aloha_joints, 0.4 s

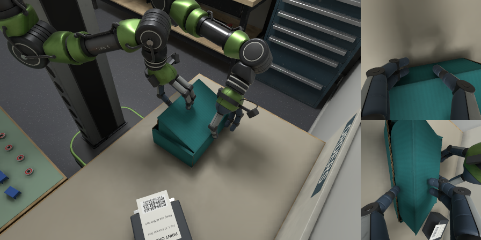R joints -31 4 106 4 -112 20, 496 11 936, 58 16 -80, 79 14 60, 59, tips 0 -52 146, 12 23 146, -12 24 147. L joints -7 27 63 47 -87 84, 627 51 878, 8 -14 -99, -18 -98 12, 48, tips 0 33 146, 12 -32 147, -12 -32 147. Torso joints 709. Base. Camera 787 -359 1447, -39 48 -78, 76 65 2
[-0.130, 0.464, 1.096, 0.825, -1.516, 1.461, 0.38, 0.000, 0.033, 0.146, 0.012, -0.032, 0.147, -0.012, -0.032, 0.147, -0.543, 0.065, 1.846, 0.064, -1.948, 0.352, 0.47, 0.000, -0.052, 0.146, 0.012, 0.023, 0.146, -0.012, 0.024, 0.147, 0.709, 0.000, 0.000, 0.000]

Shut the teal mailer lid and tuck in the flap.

[-0.131, 0.461, 1.098, 0.822, -1.519, 1.459, 0.38, 0.000, 0.033, 0.146, 0.012, -0.031, 0.147, -0.012, -0.032, 0.147, -0.545, 0.058, 1.842, 0.065, -1.941, 0.351, 0.67, 0.000, -0.077, 0.142, 0.012, 0.024, 0.146, -0.012, 0.025, 0.147, 0.709, 0.000, 0.000, 0.000]
